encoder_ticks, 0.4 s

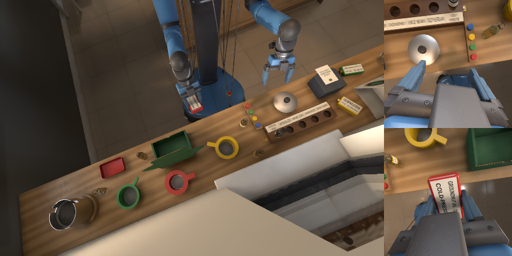R joints 0 -16 132 4 -91 -9, 408 -200 965, 41 7 -91, 17 -99 0, 55. L joints 0 -17 133 4 -91 -9, 405 200 967, 42 -8 -91, -18 -98 0, 94. Torso joints 758. Base. Camera 770 -215 1741, -30 -3 -95, 23 97 -10
2052,1863,3550,2097,1010,1945,55,2050,1855,3558,2099,1012,1942,94,758,0,0,2048

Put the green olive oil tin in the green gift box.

2057,1862,3550,2101,1010,1941,38,2045,1855,3559,2095,1012,1946,94,758,-2,53,2031
